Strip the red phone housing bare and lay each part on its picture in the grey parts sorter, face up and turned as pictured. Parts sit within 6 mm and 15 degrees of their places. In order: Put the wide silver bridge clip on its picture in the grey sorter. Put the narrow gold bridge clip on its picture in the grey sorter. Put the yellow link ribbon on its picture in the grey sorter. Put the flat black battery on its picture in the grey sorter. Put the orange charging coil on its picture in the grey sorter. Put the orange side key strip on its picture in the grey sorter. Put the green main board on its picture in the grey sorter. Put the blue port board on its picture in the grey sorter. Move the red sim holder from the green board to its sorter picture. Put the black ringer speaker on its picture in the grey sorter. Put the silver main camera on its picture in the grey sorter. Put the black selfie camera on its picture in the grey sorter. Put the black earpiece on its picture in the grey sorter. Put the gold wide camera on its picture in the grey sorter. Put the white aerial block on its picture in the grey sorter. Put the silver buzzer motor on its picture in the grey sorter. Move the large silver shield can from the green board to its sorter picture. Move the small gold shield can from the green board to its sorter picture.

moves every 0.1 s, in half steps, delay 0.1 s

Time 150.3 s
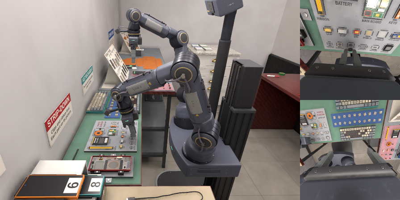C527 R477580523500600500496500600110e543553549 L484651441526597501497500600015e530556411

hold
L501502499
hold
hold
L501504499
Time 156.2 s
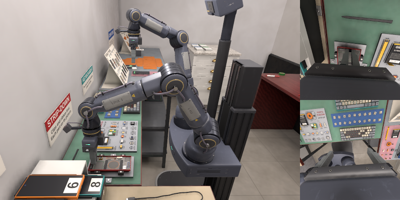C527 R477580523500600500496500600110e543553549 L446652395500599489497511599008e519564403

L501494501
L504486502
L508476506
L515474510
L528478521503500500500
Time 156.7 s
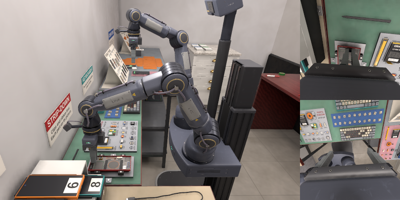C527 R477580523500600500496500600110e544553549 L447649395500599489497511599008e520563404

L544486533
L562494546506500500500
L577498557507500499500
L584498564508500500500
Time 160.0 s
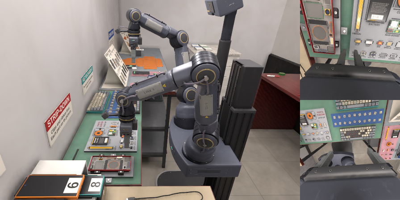C527 R477580523500600500496500600110e543553549 L475647417500600497497503600024e544553402

L418494421492500500500
L417498419492500500500
L422500422490500501500
L430500431490500501500
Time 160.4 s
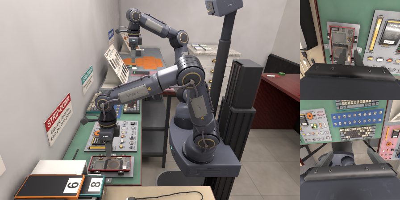C527 R477580523500600500496500600110e543553549 L456647398501600491497509600024e529559402

L447500449493500501500
L459500462496500501500
L475502476
L488502487499500501500
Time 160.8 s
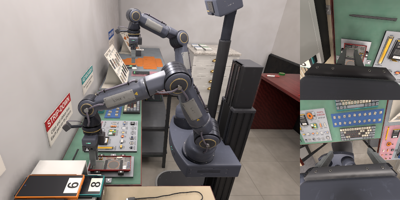C527 R477580523500600500496500600110e544553549 L447647390501599487497513599024e522562402

L499506496
L501508499499500501500
hold
hold
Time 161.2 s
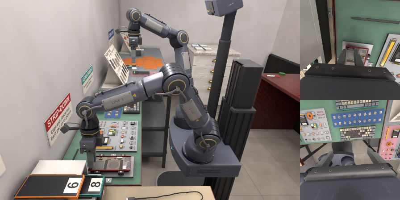C527 R477580523500600500496500600110e544553549 L446649388500599487497513599024e520564402

hold
L501498501
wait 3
L503506500
L503514500
L501514499
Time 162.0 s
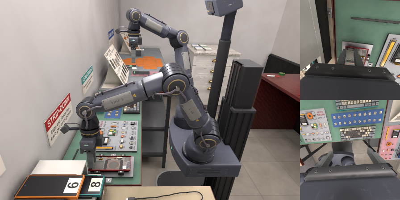C527 R477580523500600500496500600110e544553549 L446649389500599487497513599024e520564402

L500508500
L500502497
L502500496
L503500494503500500500
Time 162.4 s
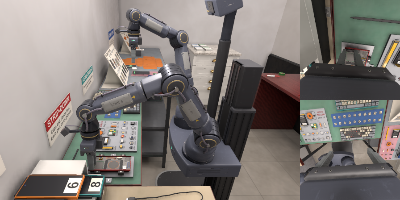C527 R477580523500600500496500600110e544553549 L446651388500599487497513599024e519564402

L502498496506500500500
L503498497508500500500
L501498499508500500500
L503498500508500500500
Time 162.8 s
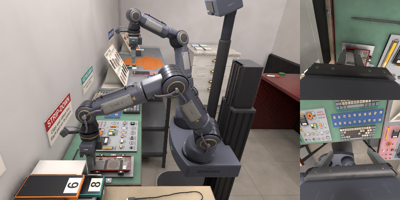C527 R477580523500600500496500600110e544553549 L446651388500600491497509600024e519565401

L501500499508500500500
hold
L501500499
hold
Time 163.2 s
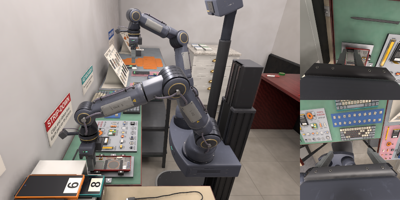C527 R477580523500600500496500600110e544553549 L446651388500600496497504600024e519565399

L501500499500500500496
hold
hold
hold
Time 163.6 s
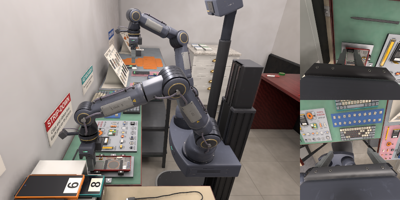C527 R477580523500600500496500600110e544553549 L446651388500600496497504600024e519565399

hold
hold
L503494500
L503486503
L505476509
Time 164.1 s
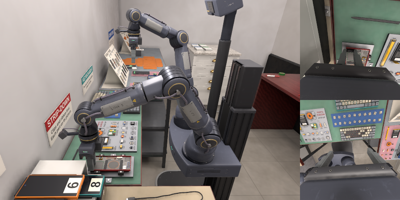C527 R477580523500600500496500600110e543553549 L446650387500600496497504600022e519565399

L509474516
L519482532
L531492551
L541496571
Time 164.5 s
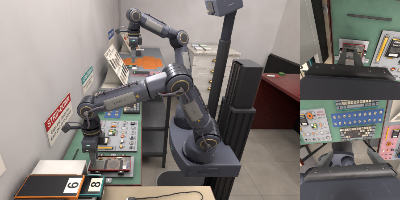C527 R477580523500600500496500600110e544553549 L449647392500600496497504600022e522563400

L549498588503500500500
L554498597
L557498603
L557498603503500500500
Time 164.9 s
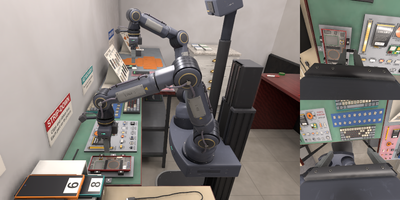C527 R477580523501600500496500600110e543553549 L461646414500600497497503600022e532556404

L556500601
L558500604
L557498600503500500500
L553498593
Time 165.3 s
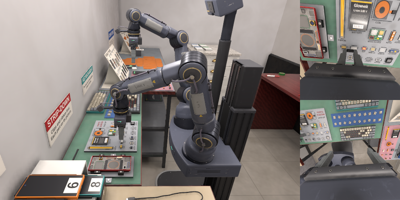C527 R477580523500600500496500600110e543553549 L471647433500600498497502600022e536554407

L549502585
L539512565
L528520548
L516522529503500500500
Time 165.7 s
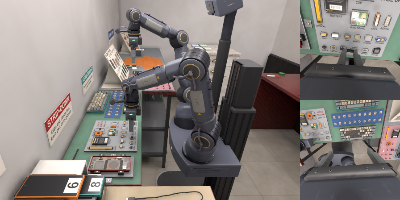C527 R477580523500600500496500600110e543553549 L480648449500600499497501600022e538553411

L509520516
L505516506
L503512500
hold
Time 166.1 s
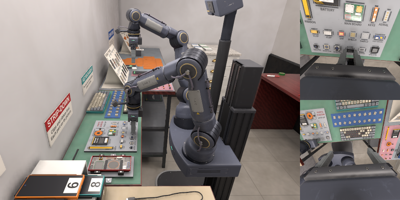C527 R477580523500600500496500600110e543553549 L482653452500600500497500600022e536553413

hold
hold
L500506500
L500510500
L501510499
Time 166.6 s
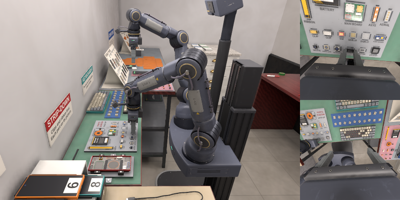C527 R477580523500600500496500600110e543553549 L481654452500600500497500600022e535553413

L501506499500500500505
L501504499
hold
hold
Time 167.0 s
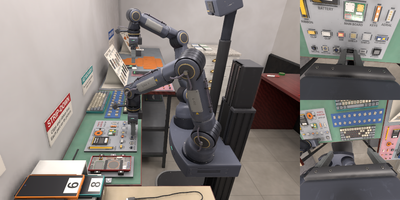C527 R477580523500600500496500600110e543553549 L481655452500600500497500600022e535553413

hold
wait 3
L503492500
L501484499
L497476494500494500500
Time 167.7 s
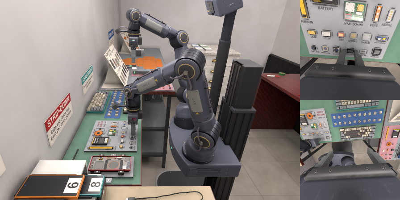C527 R477580523500600500496500600110e543553549 L481655452500600500497500600027e535553413

L494472484500488500491
L484472468500474500500
L474474451500458500500
L463480431500440500500
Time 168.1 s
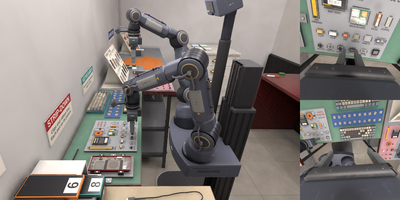C527 R477580523500600500496500600110e543553549 L479649448500600500487500599027e538553411

L454486415500426500500
L450492408500420500500
L446496400500414500500
L446498400500414500500
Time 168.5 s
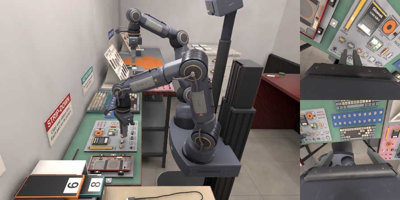C527 R477580523500600500496500600110e543553549 L470646432500600500441500581018e537553409

L446500400499414501500
L448500409499420501500
L455500419500430500500
L466498436500446500500
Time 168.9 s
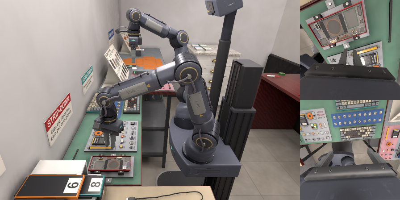C527 R477580523500600500496500600110e543553549 L458646411500600500405500531018e530556409

L475500452499458501500
L485504473499474501500
L493508487499488501500
L499510496
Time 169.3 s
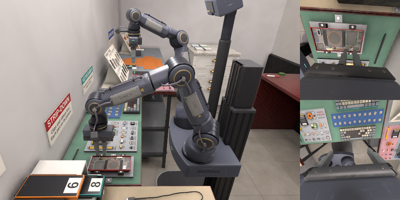C527 R477580523500600500496500600110e544553549 L452647401500600500400500499018e525559409

L501510499
L503506500500500500500
hold
hold
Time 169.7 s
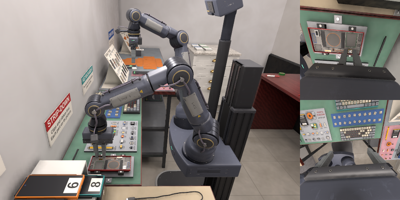C527 R477580523500600500496500600110e544553549 L452649400500600500400500497018e524559409

L501504501
L501512501
L500512500
L501508499
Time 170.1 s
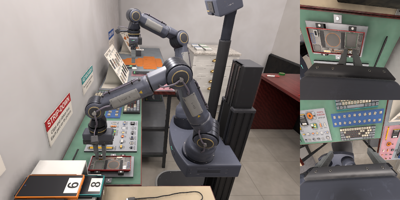C527 R477580523500600500496500600110e544553549 L452651400500600500400500497018e523560409

hold
hold
L501500501
L501500501500500500492
hold
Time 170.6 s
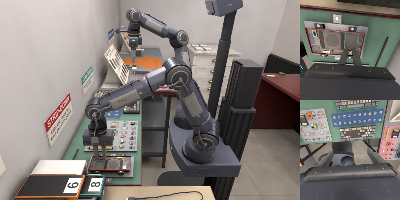C527 R477580523500600500496500600110e544553549 L452652400500600500400500497018e522560409

hold
hold
hold
L501498499500500500496
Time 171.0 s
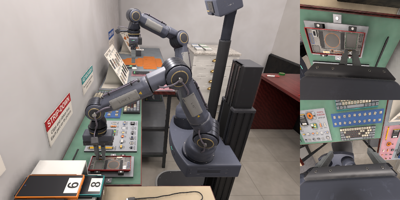C527 R477580523500600500496500600110e544553549 L452652400500600500400500497012e522560409

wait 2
L501490499
L503484500
L505476506
L512474513
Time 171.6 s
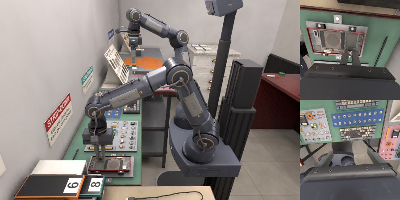C527 R477580523500600500496500600110e544553549 L452649400500600500400500497012e524559409

L525480524
L537490537
L550496551
L561498563
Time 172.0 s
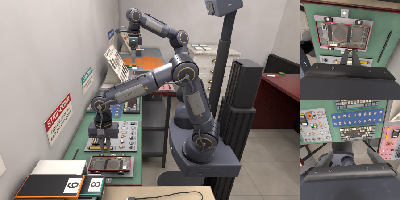C527 R477580523501600500496500600110e543553549 L459647408500600500400500497012e531556410

L570498572
L571498573
L568500570
L560502562
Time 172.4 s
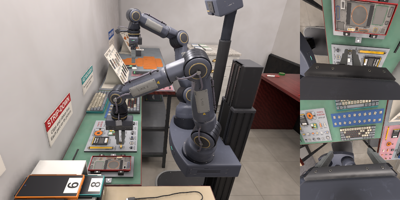C527 R477580523501600500496500600110e543553549 L473647423500600500400500497012e542552410

L546510547
L535520535
L522522521
L511520512
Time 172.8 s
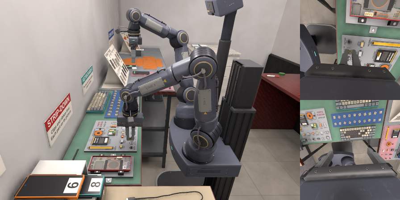C527 R477580523500600500496500600110e543553549 L480649430500600500400500497012e545551410

L504516504
L504514502
L503506500
hold
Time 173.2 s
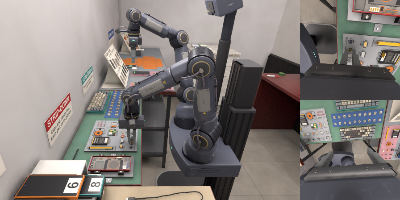C527 R477580523500600500496500600110e543553549 L481653431500600500400500497012e543551411

hold
L500504500
L501510499
L501512499
L501508499501500501510
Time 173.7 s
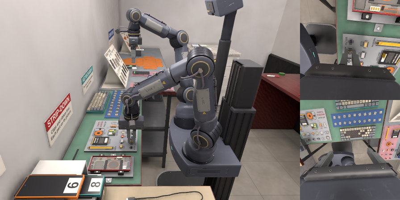C527 R477580523500600500496500600110e543553549 L481654431500600500400500497012e542551412

L503502500501500501505
hold
hold
hold
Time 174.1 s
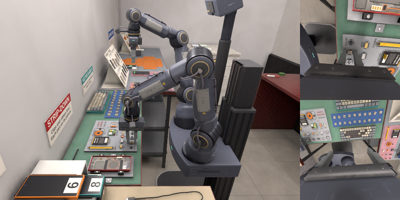C527 R477580523500600500496500600110e543553549 L481655431500600500400500497022e542551412

hold
hold
hold
L500492500
L501486499
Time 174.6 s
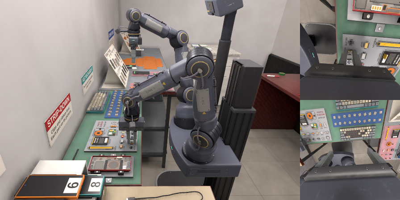C527 R477580523500600500496500600110e543553549 L481655431500600500400500497017e542551412

L500478494
L498472486500500500510
L490470468
L486474450
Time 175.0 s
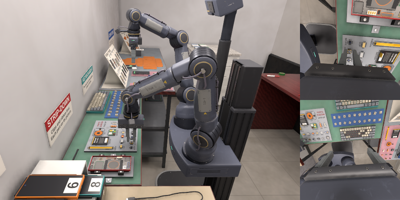C527 R477580523500600500496500600110e543553549 L480650429500600500400500497017e545551410

L479480430
L473486418
L473492416
L475496420
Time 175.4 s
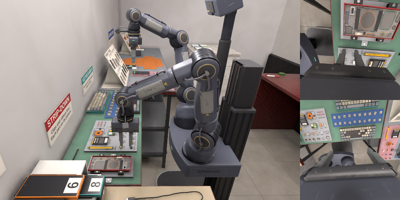C527 R477580523500600500496500600110e543553549 L475647414500600501400500497027e545552407

L480498434
L486500453
L493504471
L496508487
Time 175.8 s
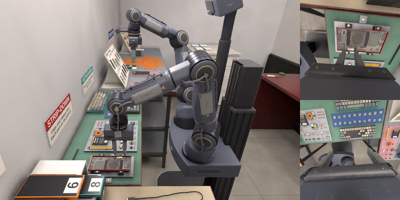C527 R477580523500600500496500600110e543553549 L471647401500600501400500497027e541553405

L500510497
L501510499
hold
hold
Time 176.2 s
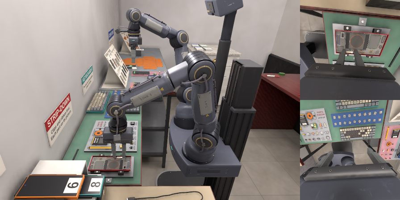C527 R477580523500600500496500600110e543553549 L471649401500600500400500497027e540553405

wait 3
L501500501
hold
hold
L501498501
hold
L503500500
L503506500
L503512500
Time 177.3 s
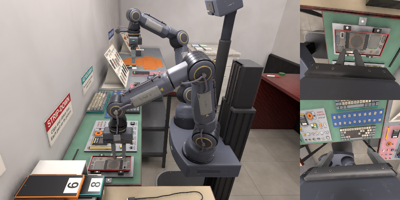C527 R477580523500600500496500600110e543553549 L471649401500600500400500497027e540553405

L503514500
L501510499
hold
hold
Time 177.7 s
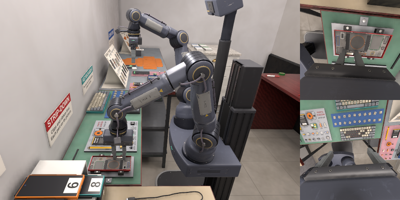C527 R477580523500600500496500600110e543553549 L471652401500600500400500497027e539554405

L501498501500500500490
hold
hold
hold
hold
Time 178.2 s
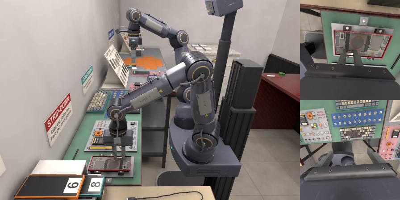C527 R477580523500600500496500600110e543553549 L471652401500600500400500497021e538554406

hold
L501498501500500500495
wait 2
L501492501
L501484501
L500476506
L498474515
L493480537
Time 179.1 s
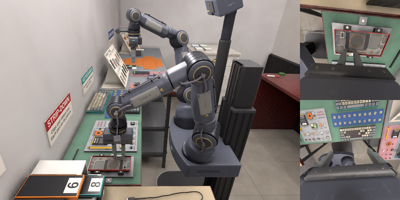C527 R477580523500600500496500600110e543553549 L470649401500600500400500497021e540553405

L489488556
L483496579
L480498595
L476498607e471502551
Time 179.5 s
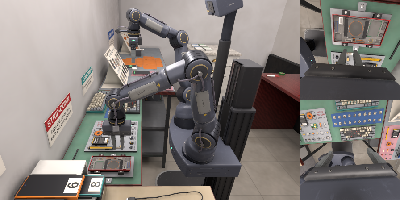C527 R477580523500600500496500600110e543553549 L468646413500600500400500497021e538553409

L476498612
L475500614
L474500617
L474498617
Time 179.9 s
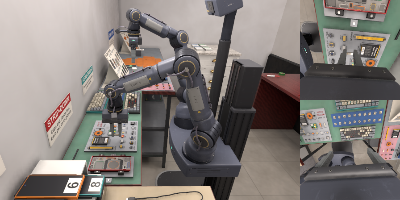C527 R477580523500600500496500600110e543553549 L462646436500600500400500497021e532554420

L476498612
L476500604
L480502593
L485510572
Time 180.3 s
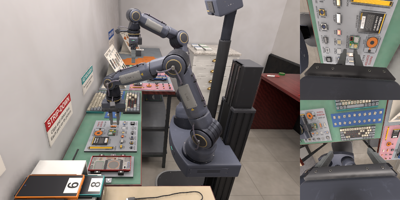C527 R477580523500600500496500600110e544553549 L457646459500600500400500497021e524558433

L490520553
L493524531
L497520514
L500516503
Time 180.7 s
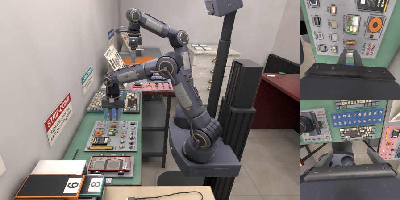C527 R477580523500600500496500600110e544553549 L454651472500600500400500497021e520562441

L501512501
L501506499
hold
hold
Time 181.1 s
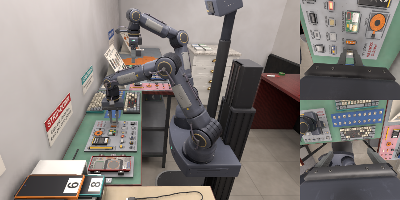C527 R477580523500600500496500600110e544553549 L454653472500600500400500497021e519563442

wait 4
L503498497
hold
hold
hold
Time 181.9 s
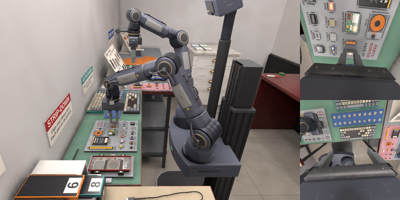C527 R477580523500600500496500600110e544553549 L454653472500600500400500497021e519563442

L501506499
L501512499
L501512499
L501506499499500501510
L503502500499500501505
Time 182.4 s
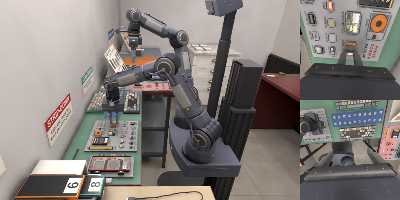C527 R477580523500600500496500600110e544553549 L454655472500600500400500497021e519563442

hold
L501498499
hold
hold
